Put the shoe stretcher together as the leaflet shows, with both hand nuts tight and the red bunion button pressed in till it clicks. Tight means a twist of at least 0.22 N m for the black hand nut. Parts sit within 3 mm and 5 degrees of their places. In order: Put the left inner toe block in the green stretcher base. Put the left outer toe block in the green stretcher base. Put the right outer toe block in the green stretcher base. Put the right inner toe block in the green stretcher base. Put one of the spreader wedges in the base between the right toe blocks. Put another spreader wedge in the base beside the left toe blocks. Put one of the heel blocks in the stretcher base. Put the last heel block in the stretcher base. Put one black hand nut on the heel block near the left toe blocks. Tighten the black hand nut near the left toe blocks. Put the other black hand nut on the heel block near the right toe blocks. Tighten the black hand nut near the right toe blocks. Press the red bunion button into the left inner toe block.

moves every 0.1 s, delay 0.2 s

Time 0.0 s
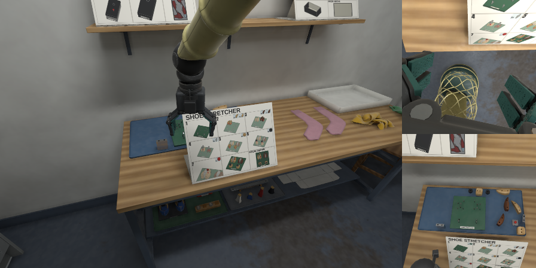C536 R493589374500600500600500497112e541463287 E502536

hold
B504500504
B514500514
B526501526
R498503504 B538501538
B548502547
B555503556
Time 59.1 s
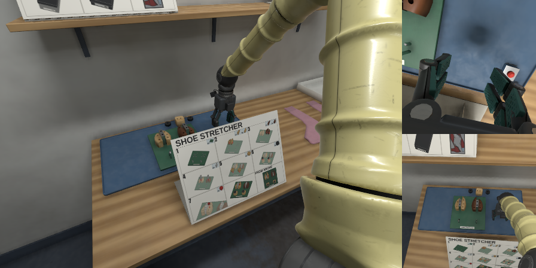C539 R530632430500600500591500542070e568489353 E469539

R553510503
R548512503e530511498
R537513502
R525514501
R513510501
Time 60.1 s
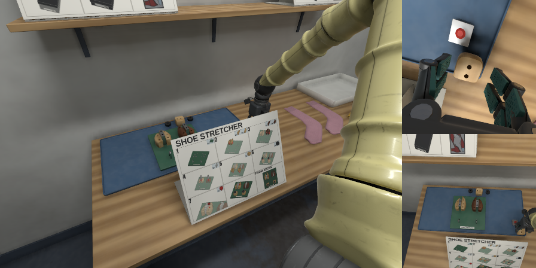C539 R567642432500600500591500542070e591497352 E469539

R499523499
R499525500
R499521500
R500511499
R500502498
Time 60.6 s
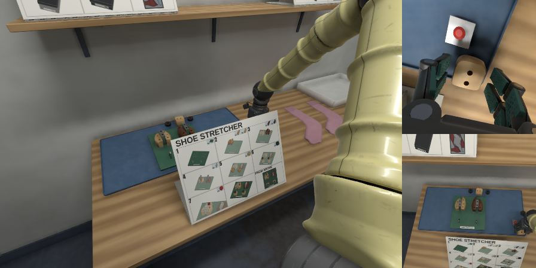C539 R567650432500600499591500542070e589501356 E469539

hold
hold
R500500500500500500460
R500499500500500500460
R499499500500500500460
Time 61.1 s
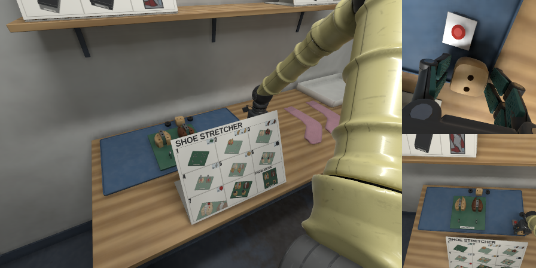C539 R567653432500600500591500542070e589503357 E469539

R499499499500500500490
R500497499500500500490
R500484500500500500490
R496471499500498500500e506486486
R481467493500484500500
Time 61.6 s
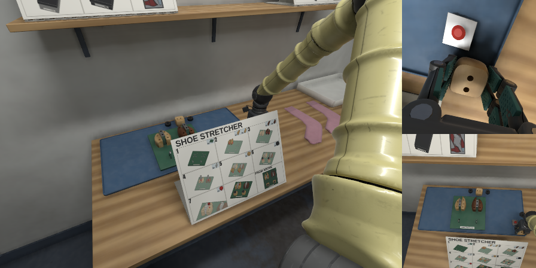C539 R567652432500600500591500542053e589503357 E469539

R466472487500470500500
R457480485500463500500
R454486485500460500500
R454489485500459500500e504502499
R454490484499459500500e505505502
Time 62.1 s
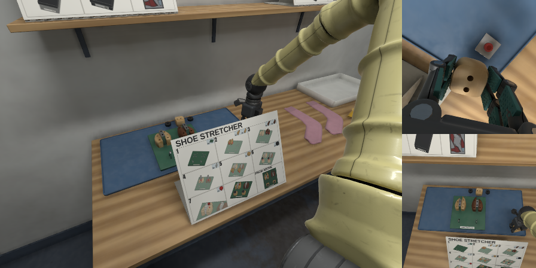C539 R555638428500600500568500573053e591496350 E469539

R454491484499460501500e503506504
R453493484500460501500e500507506
R453494484500460501500e498508508
R454494484500459500500e495509510
R454495483500459500500
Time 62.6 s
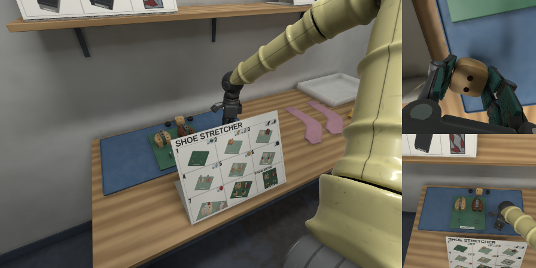C539 R529633419501600500496500600053e591497352 E469539

R453496484499460501500
R453496484499460501500
R454497484500459501500
R454498483500459501500e484512515
R454499484499459501500e482514517
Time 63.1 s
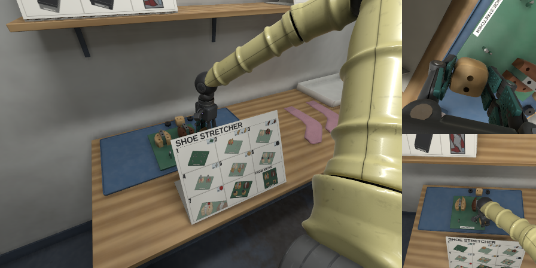C539 R503631410501600500426500567053e584501358 E469539

R454501484499460500500e477512516
R454503485500460500500e474512516
R457505485500463501500
R463507487500468501500
R474512491500477501500
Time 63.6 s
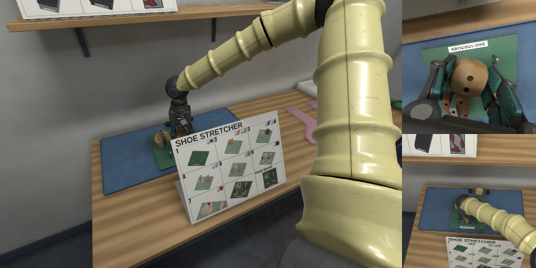C539 R478631401501600500400501494053e572507367 E469539

R485514495499487501500
R494510498499494501500
hold
hold
hold
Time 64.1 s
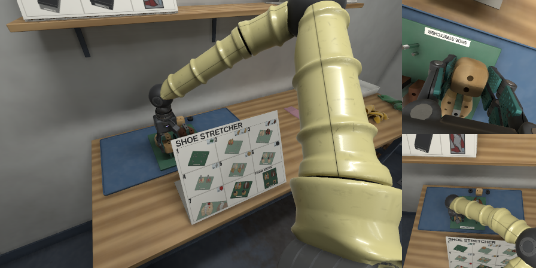C539 R465637397500600500409500458053e562512372 E469539

R499501499501500500500
R499503498
R500504499
R500506500
R500509500
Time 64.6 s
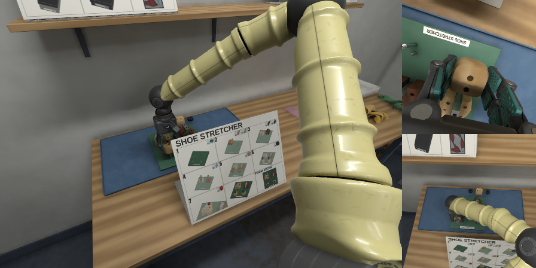C539 R465637397500600500410500457053e562512372 E469539

R500512500
R500513500
R500512499e497507504
R500510499e498507504
R500508500
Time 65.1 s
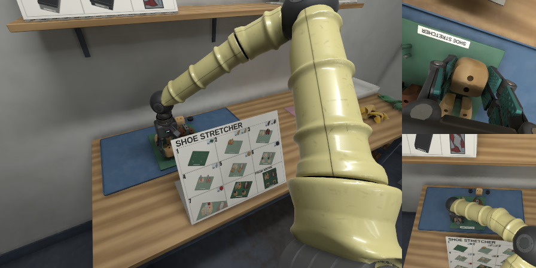C539 R465643397500600500409500458053e560514373 E469539

R499507500
R499507499
R500507499
R500507500
R500504500
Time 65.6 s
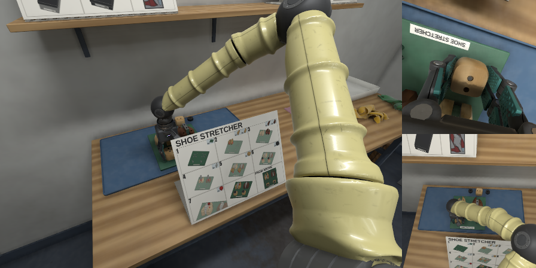C539 R465648397500600500409500458053e558517375 E469539

hold
hold
R499500499500500500510
hold
hold
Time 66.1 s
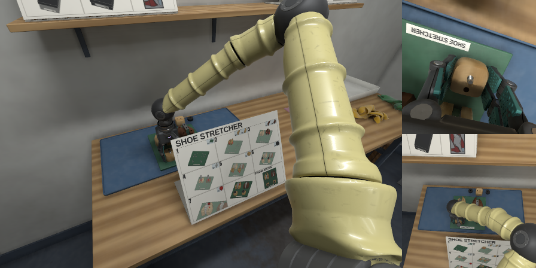C539 R465650397500600500409500458053e558518375 E469539

R500500500
R500492500
R500478500
R500466503500506500500e511486491
R501460511500516500500e510484489
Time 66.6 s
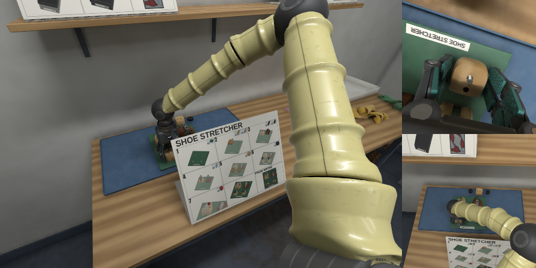C539 R465649397500600500409500458063e558517375 E469539

R501467520500527500500e503484490
R502480528500537499500e494488493
R501490533500542499500
R501495533500543500500
R502496532500544500500
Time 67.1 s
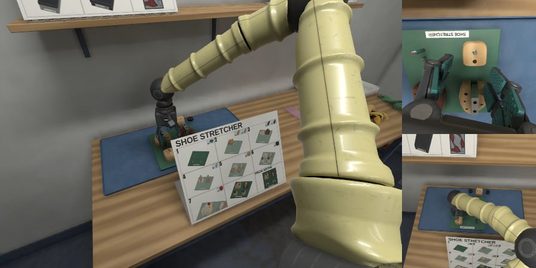C539 R466632405500600501400500496063e561509370 E469539

R502497532500544500500
R502498533501544500500e481496499
R502499533501544500500e480498500
R502500533501544500500e477499500
R501500533501544500500e475501500
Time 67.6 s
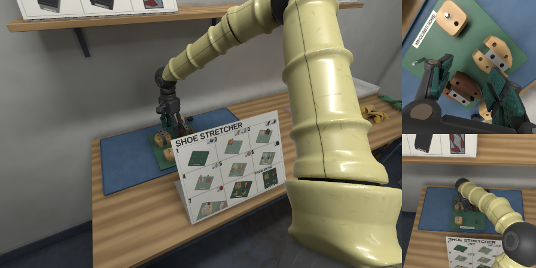C539 R467630424500600500431500572063e551506369 E469539

R501501532501543500500e475502501
R502502532500543499500e475504502
R502503532500544500500e474507503
R502504533501544500500e475509503
R502505533501544499500e474512504
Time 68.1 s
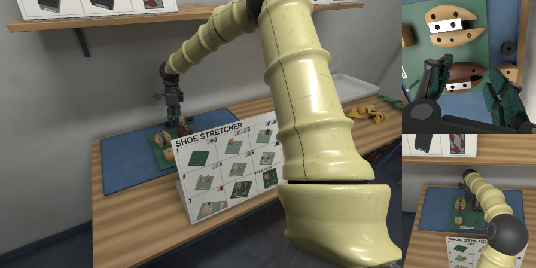C539 R468631442500600499508501600063e538507370 E469539

R501506532501543500500
R501509530501541500500
R502511529501538500500
R501515522501529500500
R500518513501518500500
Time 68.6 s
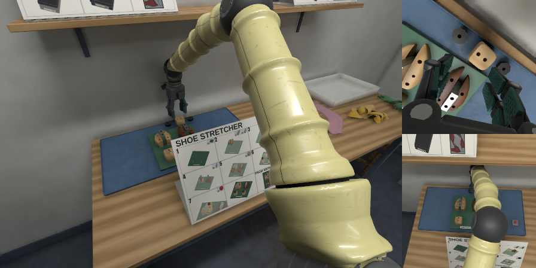C539 R469634460500600499579501561063e524515373 E469539

R501514505501508499500
R500506501
R500500499501500500500
R500499499
hold
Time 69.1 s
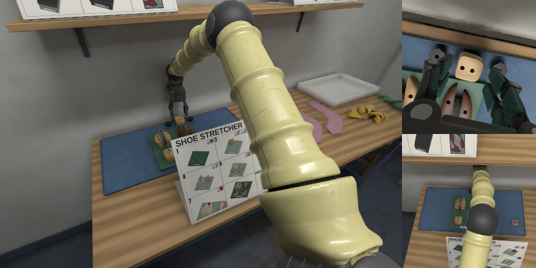C539 R470642467500600500594500533063e518522375 E469539

R500507500
R500519499500501500500
R500526499
R500525500
R500517500
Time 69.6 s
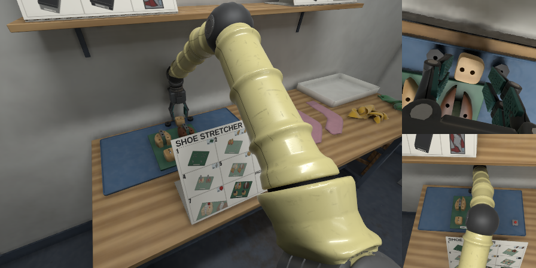C539 R470645467500600500595500532063e517524376 E469539

R500507499
hold
hold
hold
R500499500500500500460
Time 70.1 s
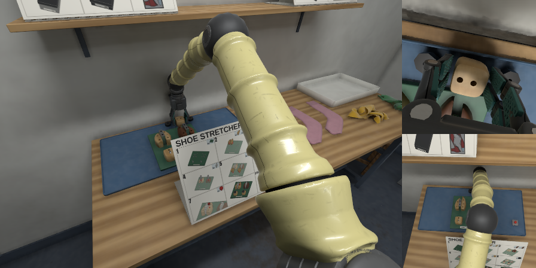C539 R470653467500600500595500532063e516529378 E469539

R500499500500500500460
R500499499500500500460
R499500499500500500490
R499491500500500500490
R500477500500500500490
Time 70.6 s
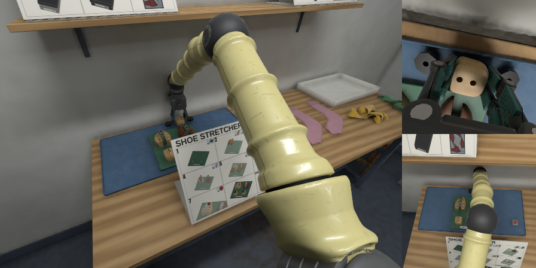C539 R470653467500600500595500532052e516528378 E469539

R502463496500502500500
R504452489500507500500
R508455477500516500500e509458479
R514469463499527500500
R519483454499533500500
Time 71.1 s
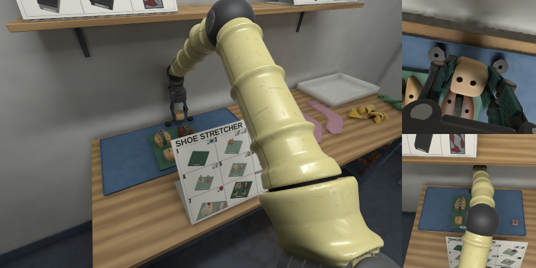C539 R471639465500600501596500528052e518518373 E469539

R520489451499535500500
R520493449499537499500
R520496449499537499500
R520500450499537499500
R521503450499537500500
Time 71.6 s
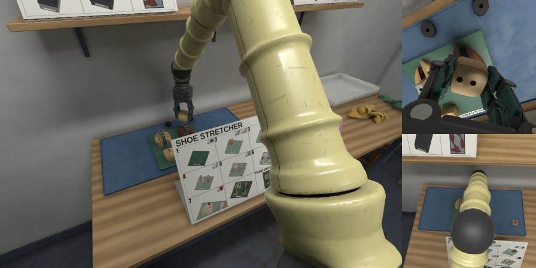C539 R480628441499600501595501468052e518493356 E469539

R520507453499535500500
R518510457499531500500
R513515467499524499500
R507518480499514499500
R503515492499507500500
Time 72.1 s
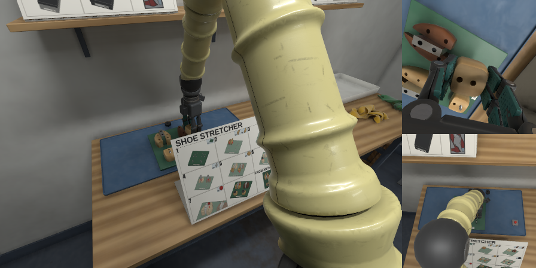C539 R491631416499600501554501416052e509481339 E469539

R502508497
hold
hold
hold
hold
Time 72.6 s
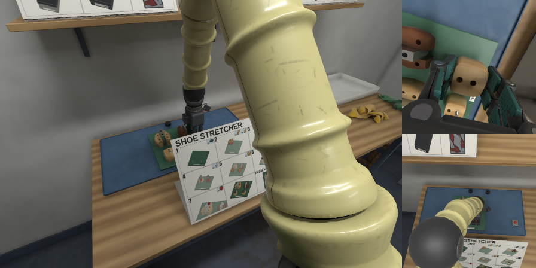C539 R494637410500600500542500409052e506482339 E469539

R500501501
R500503501499501499500
R500505501
R499506500
R500509499
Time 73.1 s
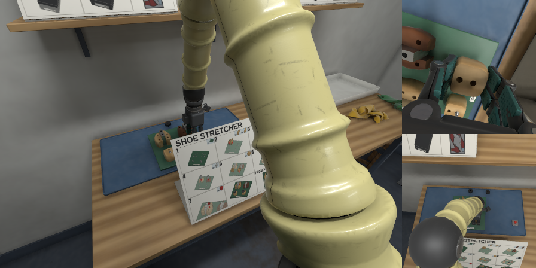C539 R494637410500600499541499409052e506483340 E469539

R500512499
R500513500
R500512500
R500510500500500501500
R499508500
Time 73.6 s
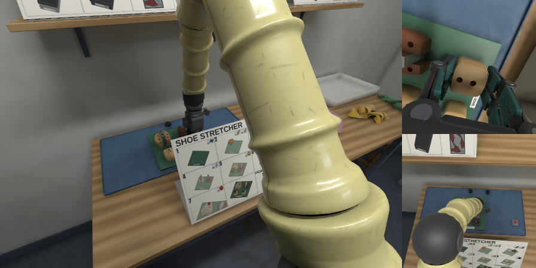C539 R494643410501600499541499409052e505486343 E469539

R499507500
R499507500
R499508500
R499507500
R499504500
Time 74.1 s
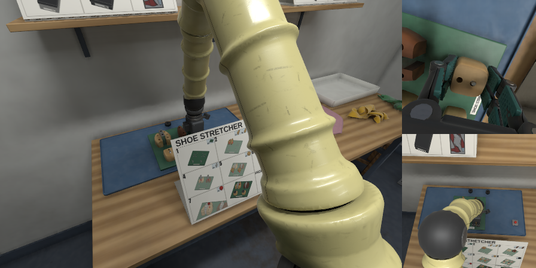C539 R494648410500600499541499409052e505489347 E469539

hold
hold
R499501500500500500511
hold
hold
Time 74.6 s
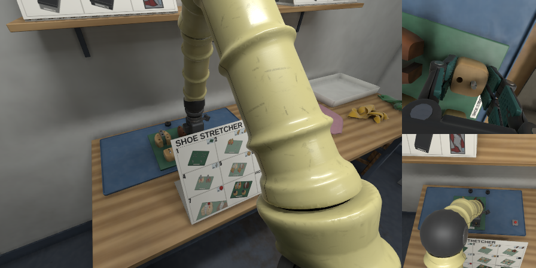C539 R494650410500600499541499409052e505490348 E469539

hold
R500491499
R500477499e505486488
R498466503500494500500e509481484
R493461509500484500500e512482486
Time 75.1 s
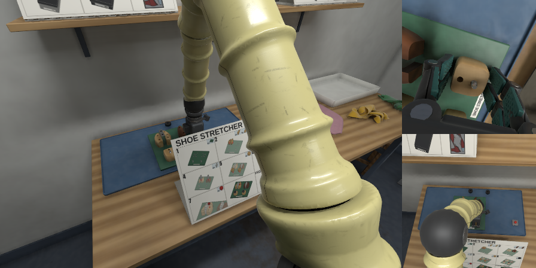C539 R493649410500600499541499409063e505489347 E469539

R487468516500472499500e515490495
R482482523500462499500e518501509
R480493527500457500500e520510519
R479497528500456501500
R479499526500456501500
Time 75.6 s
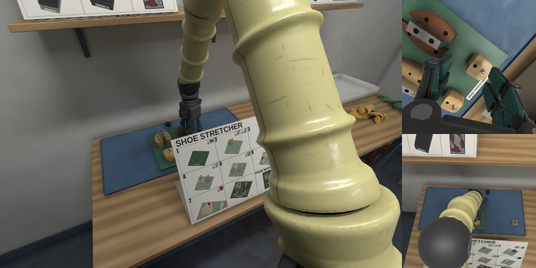C539 R488633417501600499573499432063e512483344 E469539

R479500526500456500500
R478501527500456500500
R478503527500456501500
R480504526501456501500
R480504526501456501500
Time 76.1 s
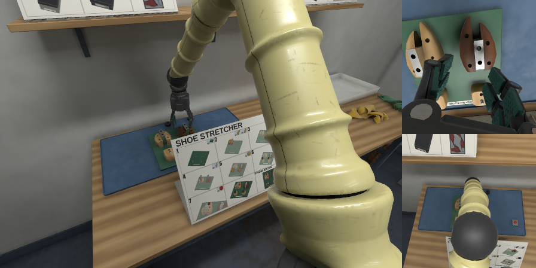C539 R476632432501600499599499511063e522493357 E469539

R478504526500456501500e513531525
R478506526500456501500e511534525
R479508527500456501500e506535523
R479509526500456501500e501536521
R480510524501458501500e497536519
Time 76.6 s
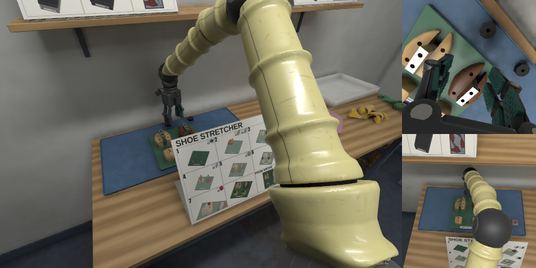C539 R465635447501600499557500582063e529510370 E469539

R482513522501462501500e495534516
R485514518501469500500e493531513
R489516512501478500500e493524509
R493513506500487501500
hold
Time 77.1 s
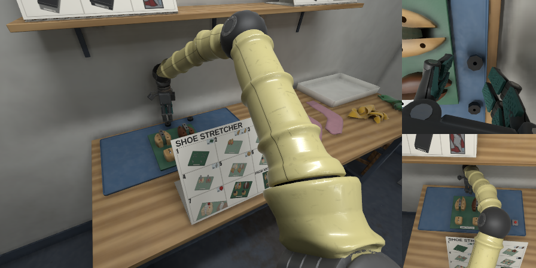C539 R455641460501600500486500599063e527529380 E469539

hold
hold
hold
R500500500500500500489
hold
